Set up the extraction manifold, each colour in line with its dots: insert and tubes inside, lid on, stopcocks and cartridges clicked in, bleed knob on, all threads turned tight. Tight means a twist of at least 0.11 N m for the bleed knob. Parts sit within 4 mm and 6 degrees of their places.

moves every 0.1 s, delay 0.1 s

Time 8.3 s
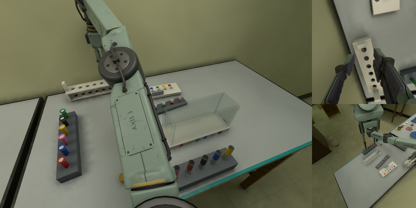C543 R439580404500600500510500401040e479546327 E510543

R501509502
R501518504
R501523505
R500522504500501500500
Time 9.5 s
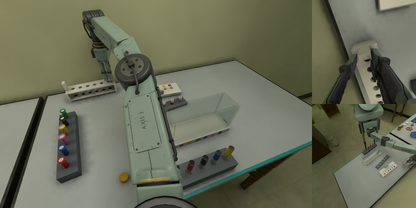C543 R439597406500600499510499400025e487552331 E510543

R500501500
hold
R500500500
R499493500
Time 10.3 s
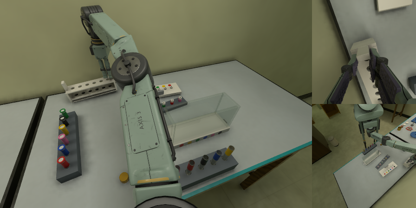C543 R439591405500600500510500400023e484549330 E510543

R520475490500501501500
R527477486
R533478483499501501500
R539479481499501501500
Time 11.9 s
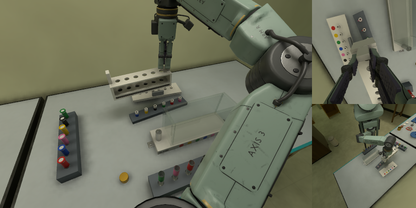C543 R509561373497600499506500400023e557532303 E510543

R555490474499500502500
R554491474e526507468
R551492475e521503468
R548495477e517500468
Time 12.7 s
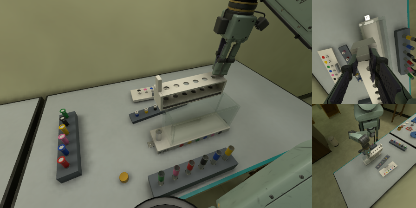C543 R551556353495600498506498400023e576534276 E510543

R523504487
R514506491
R506506495
hold
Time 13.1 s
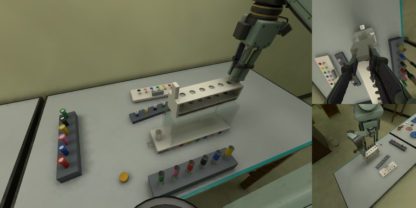C543 R561557347494600499507499400023e580536269 E510543

hold
R499499500499500501500
hold
R500500500
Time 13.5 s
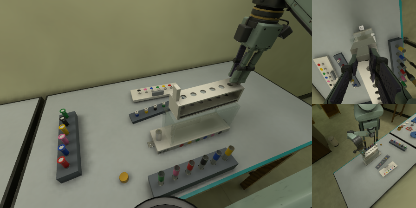C543 R561558347494600498507498400023e581537269 E510543

R499504500500501501500
R499508499500501502500
R499510499
R500510500
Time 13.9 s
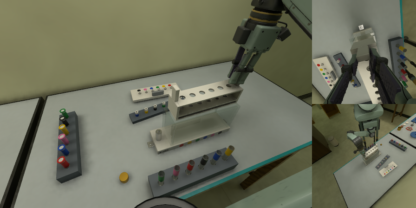C543 R561560347494600498506498400023e581538268 E510543

R500510500
R500510500
R500506500
hold
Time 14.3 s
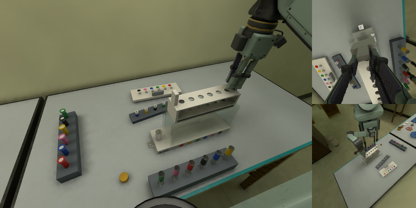C543 R561564347493600498506498400023e583540267 E510543

hold
hold
R500509499
R500520499
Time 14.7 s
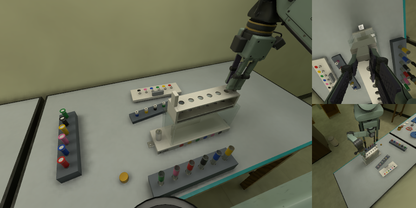C543 R561565347493600498506498400023e583540267 E510543

R500530499
R500533500e508518498
R499535500e508519497
R500533500e505511495
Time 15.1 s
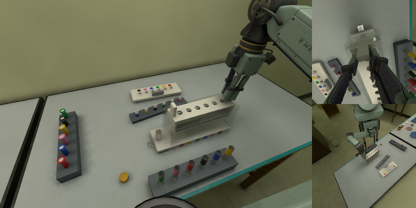C543 R561578347493600498506498400023e586546266 E510543

R500527500e502500492
R500521499
R500513500
R500509500
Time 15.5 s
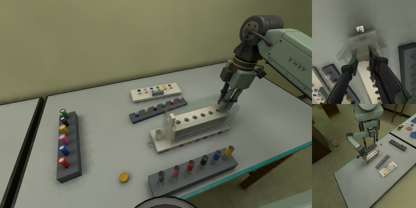C543 R561589347493600498506498400023e587548263 E510543

R500504500
hold
R500500500499500500500
hold
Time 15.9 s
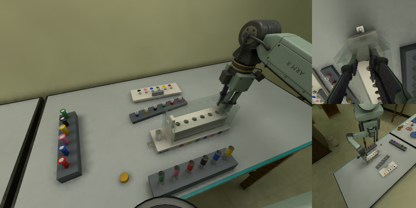C543 R561591347493600498506499400023e588550263 E510543

R500500500499500500510
R500500499500500500506
hold
hold
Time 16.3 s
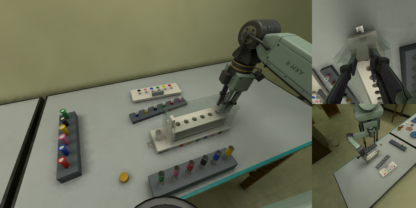C543 R561591346493600498506498400029e587550263 E510543

hold
hold
R500489501
R501478501
R501470500
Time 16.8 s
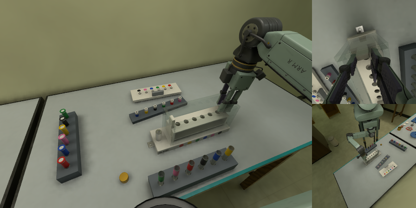C543 R561588347493600498506498400029e587549263 E510543

R500470497500499500500
R496470493500499499500
R493474488500500498500
R491480485501501496500
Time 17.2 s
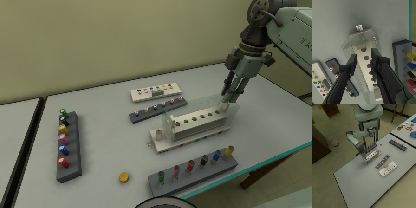C543 R560576345494600498507498400029e585543263 E510543

R490487484501500496500
R490492485501500497500
R492495487501500498500
R495498492
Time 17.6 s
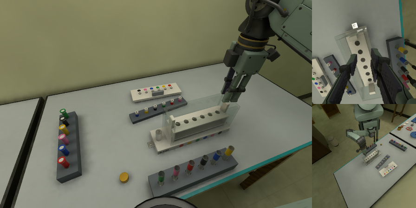C543 R556570339499600500506500400029e584538258 E510543

hold
R500501500499500500500
hold
R500500500
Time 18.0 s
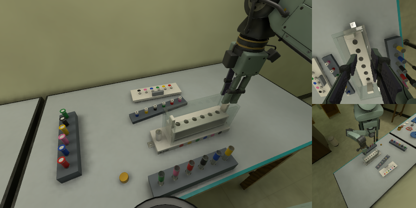C543 R556570337500600500506500400029e583537256 E510543

Re503508504
Re506515507
hold
hold
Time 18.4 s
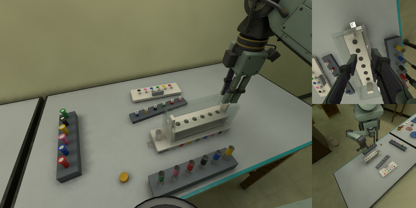C543 R556570337500600500506500400029e584540258 E510543

hold
B500499500
R500500500 B502496500
B505490500
B508484500
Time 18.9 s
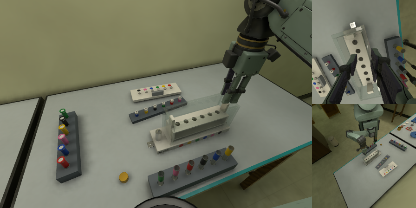C543 R556570337500600500506500400029e586541258 E510543

B510478499
B512473499
B515467499
B517463500
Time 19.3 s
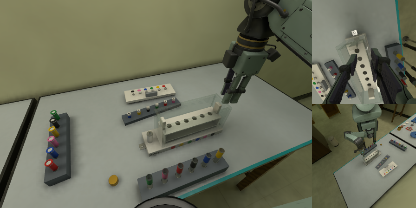C543 R556570337500600500506500400029e585541258 E510543

B519460499
B520458499
B521456499
B520456499
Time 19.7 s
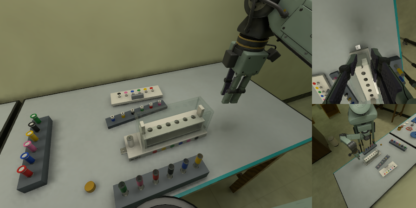C543 R556570337500600500506500400029e585541258 E510543

B520456499
B520458499
B519461499
B517464499
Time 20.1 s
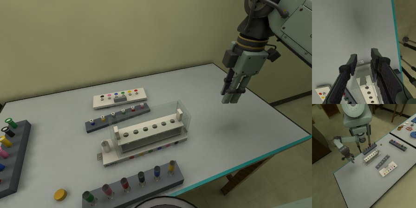C543 R556570337500600500506500400029e587541259 E510543

B514468499
B512473500
B510478500
B508484500
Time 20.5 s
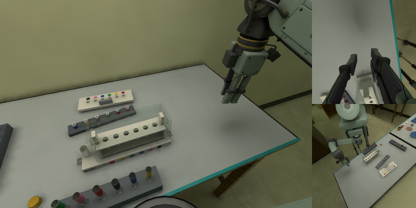C543 R556570337500600500506500400029e586541258 E510543

B505490499
B502496500
B504495500
B509490500
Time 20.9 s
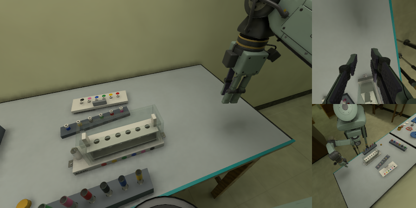C543 R556570337500600499506499400029e585541258 E510543

B516483500
B523476500
B528469499
B533464499
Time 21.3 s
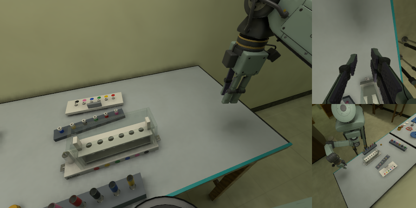C543 R556570337500600500506500400029e585541258 E510543

B535461499
B538459500
B538458500
B539458499
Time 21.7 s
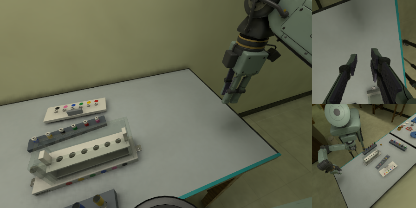C543 R556570337500600500506500400029e585541258 E510543

B538459499
B536462499
B532465500
B527470500
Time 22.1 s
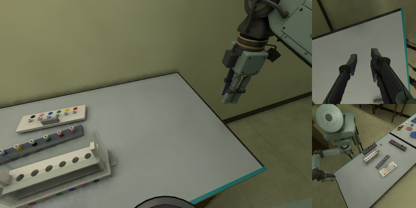C543 R556570337500600499506499400029e585541258 E510543

B522476500
B517483499
B510490499
hold
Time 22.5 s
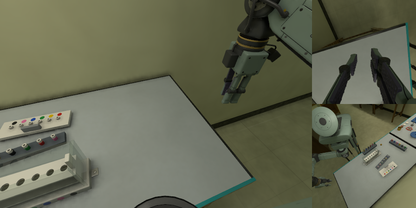C543 R556570337500600499506499400029e584541258 E510543

hold
hold
hold
hold
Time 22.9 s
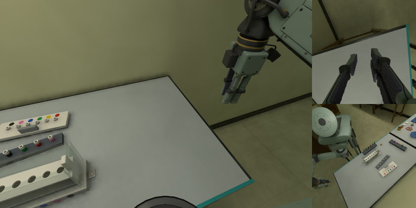C543 R556570337500600500506500400029e585541258 E510543

hold
hold
E504500
E522503
E553506
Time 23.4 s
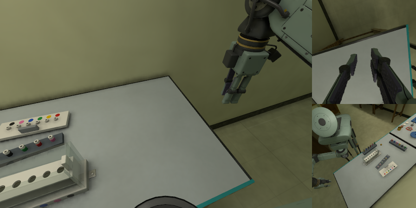C543 R557570337500600500505500400029e585541257 E510543

E588510
E618513
E634515
E633515
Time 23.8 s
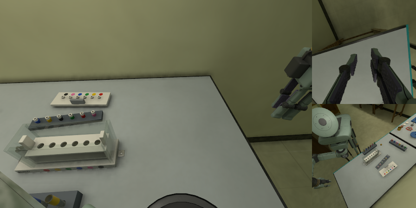C545 R591569311500600500470500405029e590540227 E531546

E616513
E584510
hold
hold
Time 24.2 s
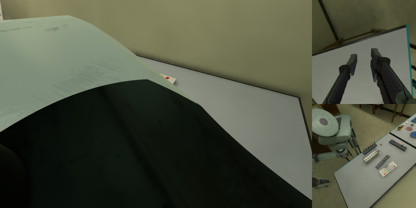C548 R617568263500600500431500428029e579539188 E557549

hold
hold
hold
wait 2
R491500503500497500500
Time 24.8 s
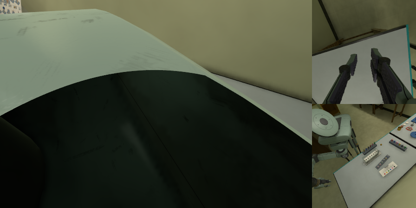C548 R619568257500600500427500431029e577539184 E560549

R480500506500494500500
R470500510500491500500
R463500512500489500500
R457500514500487500500
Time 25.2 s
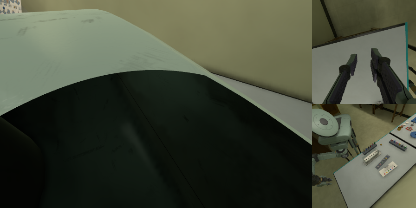C548 R612568260500600500433500426029e576539183 E560549

R451500516500486501500
R447500517500485501500
R443501519500483501500e504498506
R440501520500482501500e507496510
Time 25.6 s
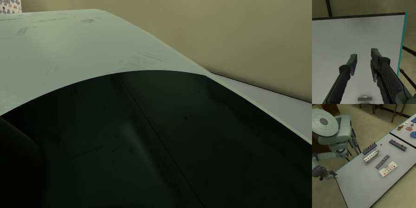C548 R592568266500600500449500414029e574537183 E560549

R438501521500482501500e509492515
R436500521500481501500
R434500522500480501500
R433501522500480501500
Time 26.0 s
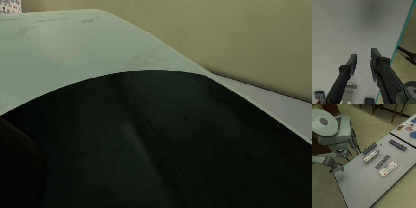C548 R567569274501600499472500404029e577534189 E560549

R432501523500480501500e524488550
R431501523500479502500e534496569
R431501523501479502500e522487573
R436502521500481501500e503475564
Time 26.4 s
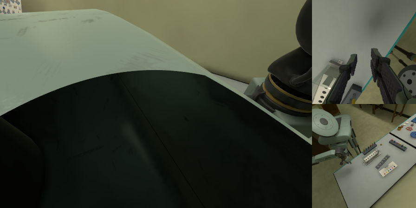C548 R539569283501600499501499400029e585527209 E560549

R439501519500482501500e501481571
R441501519500482502500e504494587
R443502520501483502500e499502596
R442503520501483501500e487504597
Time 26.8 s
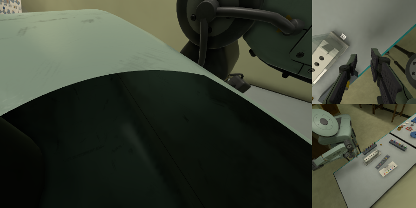C548 R514569290501600499527499404029e586520239 E560549

R440503520500482501500e474505593
R438503520500482501500e463505587
R437505521501481501500e454506580
R438506520501481501500e449516577
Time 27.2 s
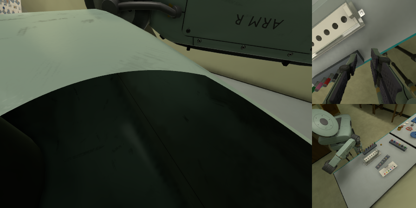C548 R489571298501600499551498414029e576521278 E560549

R440507519501482501500e445529576
R443509519500483501500e444534566
R446512517500484501500e447525548
R451514515501485501500e453513530
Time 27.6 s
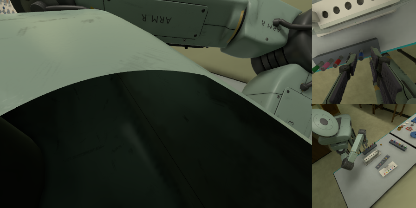C548 R465574306501600499571499430029e553530307 E560549

R458516512501486501500
R463517511501488501500
R472518509501490501500
R479516506501493501500
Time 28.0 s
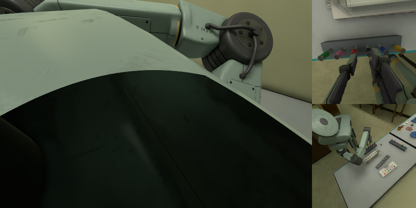C548 R447580310501600499584499445029e536534317 E560549

R489510503500496501500
hold
hold
R500501500
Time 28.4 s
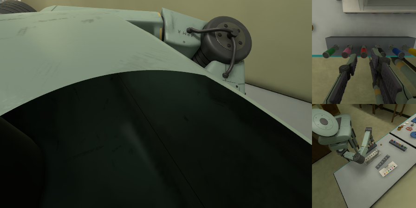C548 R442585312501600499587499451029e531537319 E560549

R500508500
R499515501501500500500
R500519501
R500518500500500500483
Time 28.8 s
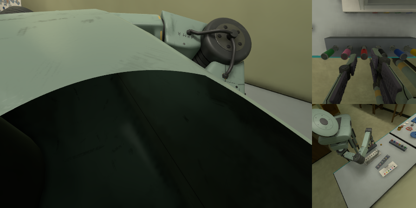C548 R442588312500600500587500451029e531537320 E560549

R500513500
R500507500e500506503
hold
hold
